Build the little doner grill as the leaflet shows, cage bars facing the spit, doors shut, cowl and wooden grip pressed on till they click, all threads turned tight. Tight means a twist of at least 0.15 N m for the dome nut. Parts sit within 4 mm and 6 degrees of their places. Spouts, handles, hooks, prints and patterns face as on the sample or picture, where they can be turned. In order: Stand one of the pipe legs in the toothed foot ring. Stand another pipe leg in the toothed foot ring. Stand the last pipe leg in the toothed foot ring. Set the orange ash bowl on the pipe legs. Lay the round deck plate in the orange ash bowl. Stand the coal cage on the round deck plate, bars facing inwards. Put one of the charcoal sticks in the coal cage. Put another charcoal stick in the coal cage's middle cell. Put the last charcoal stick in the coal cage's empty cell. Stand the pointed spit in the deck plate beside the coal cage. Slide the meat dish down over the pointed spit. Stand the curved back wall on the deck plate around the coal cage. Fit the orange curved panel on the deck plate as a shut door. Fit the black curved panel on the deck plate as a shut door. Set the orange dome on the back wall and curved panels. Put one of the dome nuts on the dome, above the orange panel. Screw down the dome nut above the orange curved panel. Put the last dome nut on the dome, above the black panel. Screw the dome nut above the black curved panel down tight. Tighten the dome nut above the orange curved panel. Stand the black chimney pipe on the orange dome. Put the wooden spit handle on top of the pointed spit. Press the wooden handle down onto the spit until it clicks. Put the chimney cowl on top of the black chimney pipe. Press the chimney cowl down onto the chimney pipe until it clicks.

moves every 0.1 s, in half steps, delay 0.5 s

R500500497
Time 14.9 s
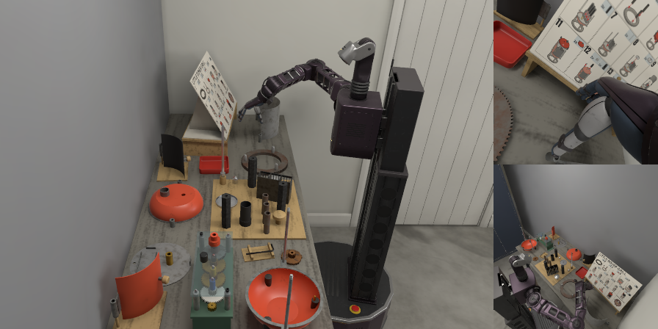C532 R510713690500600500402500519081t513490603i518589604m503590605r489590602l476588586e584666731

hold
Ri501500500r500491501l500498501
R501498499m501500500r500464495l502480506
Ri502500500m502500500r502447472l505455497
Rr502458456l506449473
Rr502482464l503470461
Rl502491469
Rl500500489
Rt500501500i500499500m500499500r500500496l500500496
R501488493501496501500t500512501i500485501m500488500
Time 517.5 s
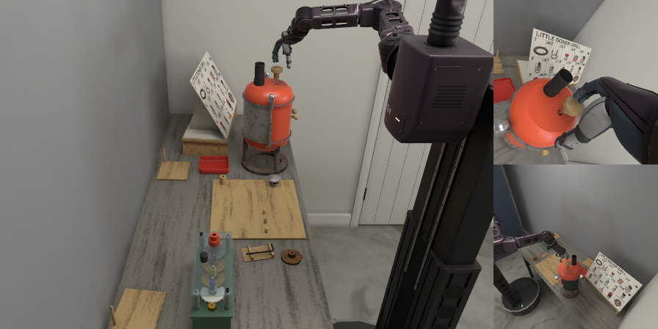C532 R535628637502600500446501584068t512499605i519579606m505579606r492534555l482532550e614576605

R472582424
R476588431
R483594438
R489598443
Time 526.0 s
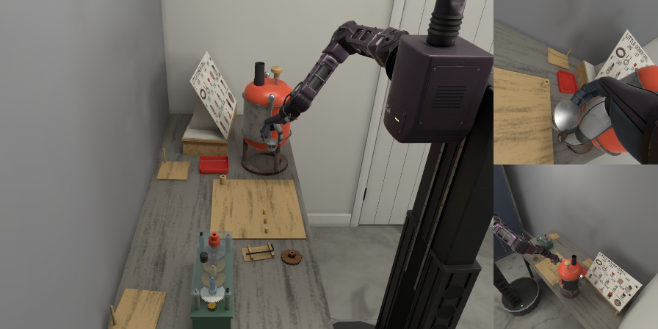C532 R527684596500600501417499556047t512506605i520566605m505564605r491535547l482535543e588595604

R480392469500466500500
R480392469501464499500
R480392469501464499500e516494501
R480392469500466500500
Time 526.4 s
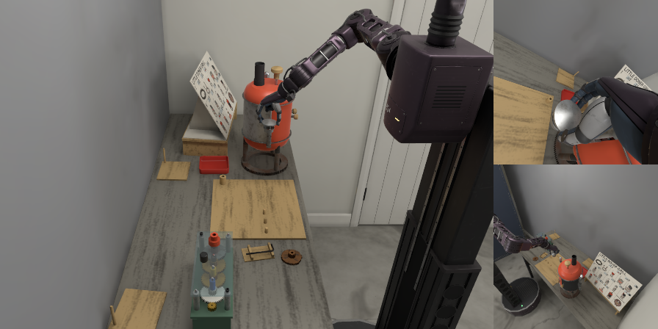C532 R523663590500600502406499535047t512506605i520566605m505564605r491535547l482535543e597585606

R482396470500466500500
R483404472500468500500
R487422476500474500500t502520498m500490497r500501499
R490444482500482500500
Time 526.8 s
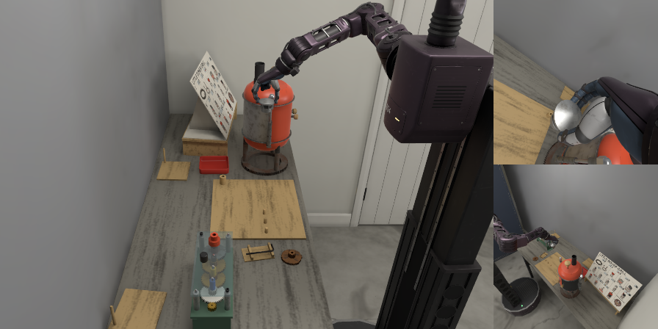C532 R519640584500600502401499511047t512506605i520566605m505564605r491535547l482535543e603579606

R494468489500490500500
R497486494
hold
hold
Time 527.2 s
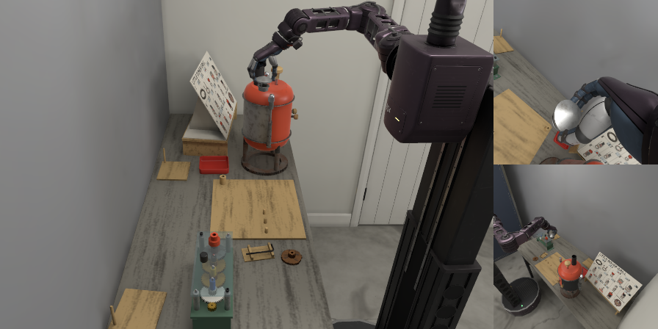C532 R516620579499600502401499488047t512506605i520566605m505564605r491535547l482535543e602580606

hold
hold
hold
R500500494
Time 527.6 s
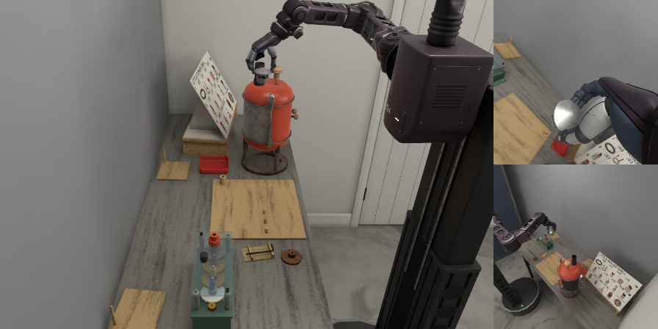C532 R515614577499600502402499482047t513506605i520566605m505564605r491536547l482535542e600580606

hold
hold
R500500497
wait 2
B502497497
B509489488
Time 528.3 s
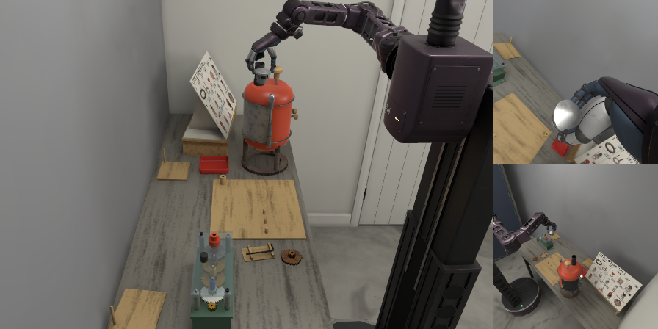C532 R515614577499600502402499482047t513506605i520566605m505564605r491536547l482535542e599580606

B518477475
B526465463
B532455454
B536450449
B536450448
Rt500520498 B533455452
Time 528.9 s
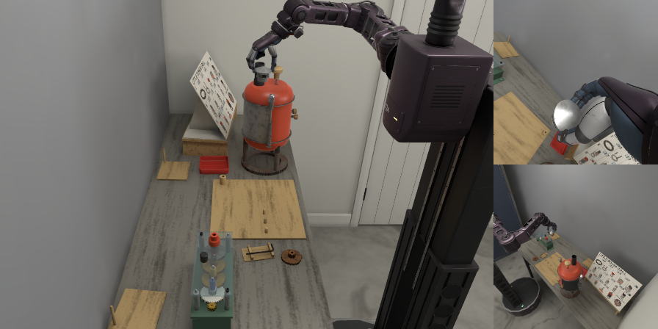C532 R515614581498600502401499484047t513506605i520566605m505564605r491536547l482535542e600580608

B528461458
B521471469
B512483482
hold
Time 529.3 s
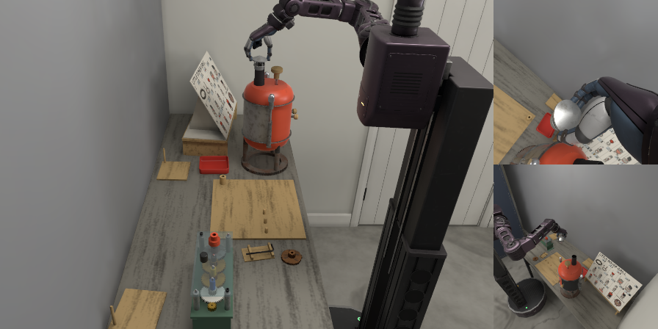C532 R513615614499600502400499498047t513506605i520566605m505564605r491536547l482535542e601580626

hold
hold
hold
hold
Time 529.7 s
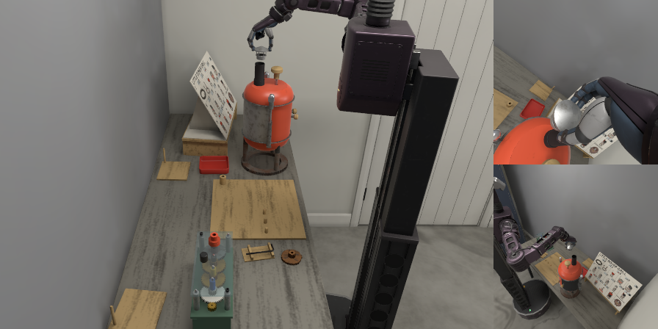C532 R516615640499600502400499508047t512506605i520565605m505564605r491536547l482535542e605580644

hold
hold
hold
hold
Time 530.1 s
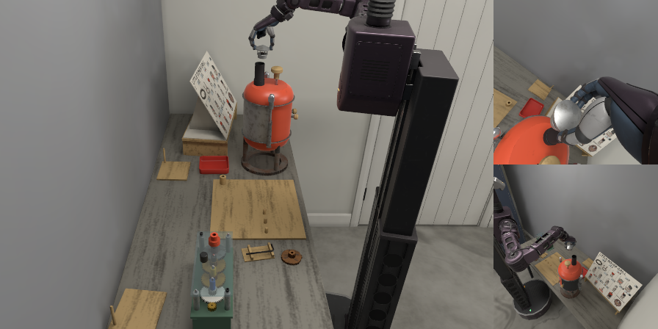C532 R517614639499600503400499509047t512506605i520565605m505564605r491536547l482535542e606580645

R500500511500498500500
R499504533497494500500
R496510547496490499500
R492516548494484497500
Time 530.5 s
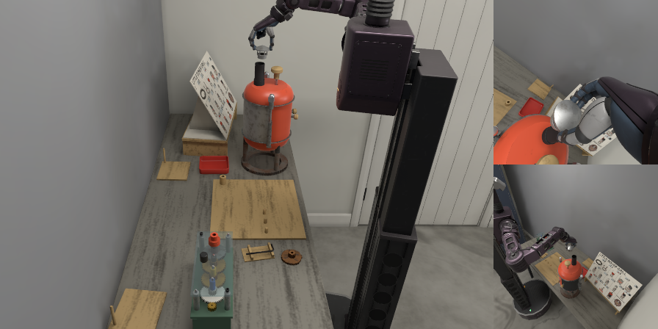C532 R516615641499600502400499509047t512506605i520565605m505564605r491536547l482535542e606580645

R493524533497486497500
R496526513501490499500
R499518499
R500506494503498500500
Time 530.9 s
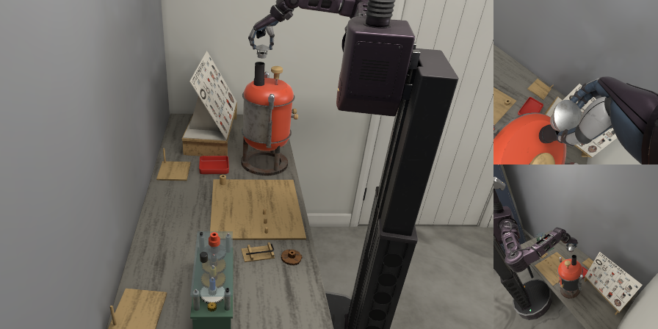C532 R516615645499600501400499506047t512506605i520565605m505564605r491536547l482535542e606580645

hold
hold
hold
R501500499500500506500
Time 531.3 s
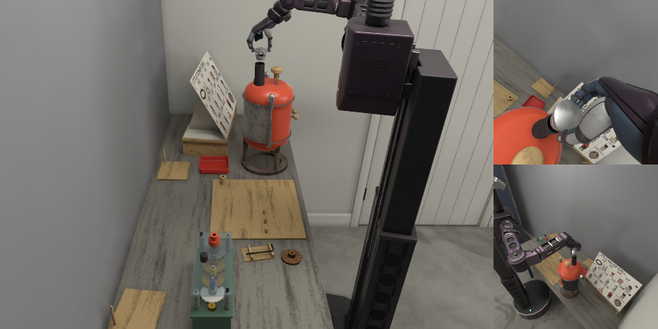C532 R515620651501600500400501498047t512506605i520565605m505564605r491536547l482535542e604581646

R501500499499500510500
R504502499500500514500
R504504499500500517500
R504504499500500517500
R503502500499500513500
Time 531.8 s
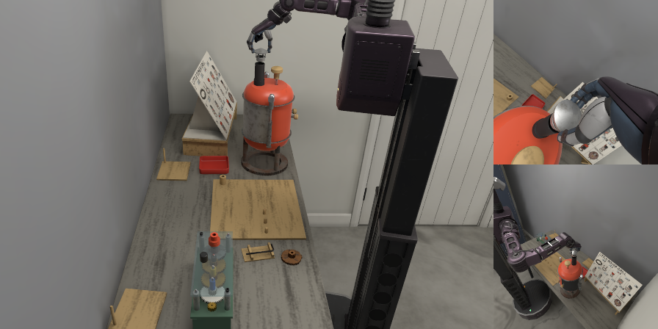C532 R515620651500600500400500497047t512506605i520565605m505564605r491536547l482535542e604581646

R501500499
hold
hold
R497500497
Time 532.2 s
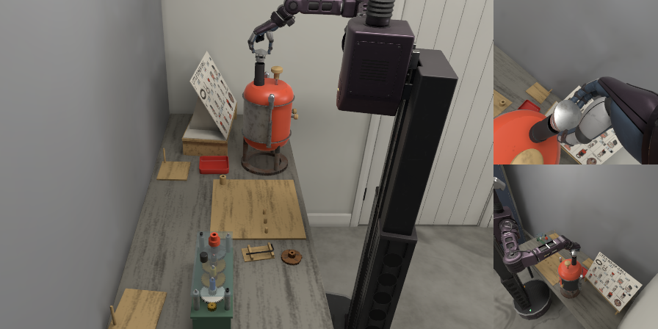C532 R516621651490599500401490497047t512506605i520565605m505564605r491536547l482535542e608580645

R499504496
R500508497
R500508497
R500508497
R499508496
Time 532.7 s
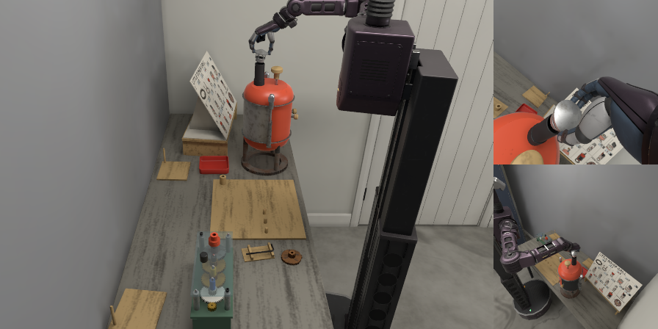C532 R516621651486599499401486497047t512506605i520565605m505564605r491536547l482535542e611579644

hold
R500502497
R500498497
hold
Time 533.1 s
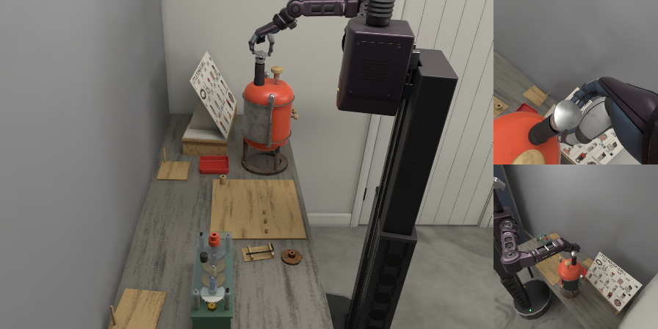C532 R516623651486599499401486497047t512506605i520565605m505564605r491536547l482535542e611579644

hold
R497500497
hold
hold
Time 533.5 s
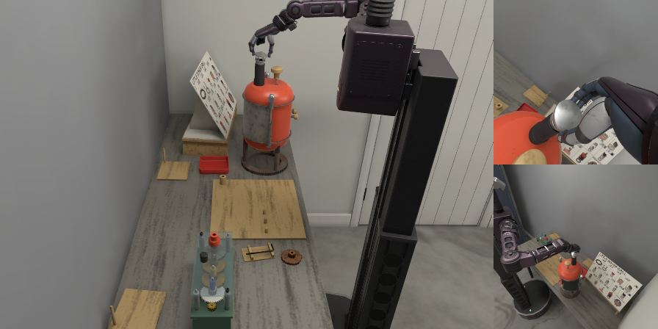C532 R516624651486599499401486497047t512506605i520565605m505564605r491536547l482535542e611579644

hold
R503500497
R507500499
R504500499501500499500
R500500497500500494500
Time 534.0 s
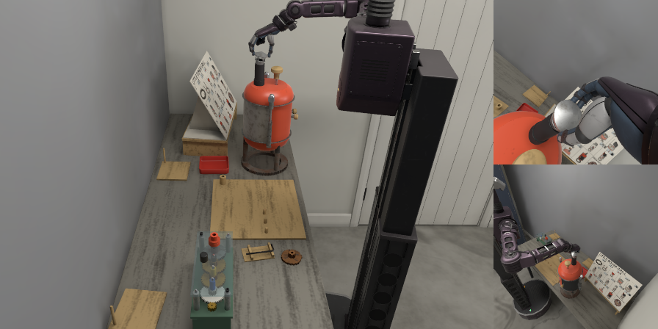C532 R516624651486599499401486497047t512505605i520565605m505564605r491536547l482535542e610579644

R497502497500500492500
R494502497500500492500
R494502497500500492500
R494502497501500490500
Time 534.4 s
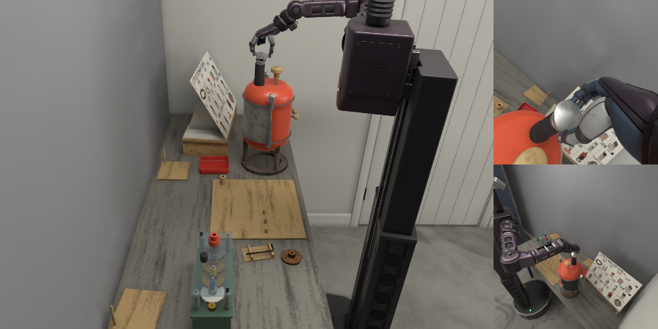C532 R517624651486599499401486497047t512505605i520565605m505564605r491536547l482535542e611579644

R494502497503500492500
R494502497501500493500
R496504496500500492500
R496506496
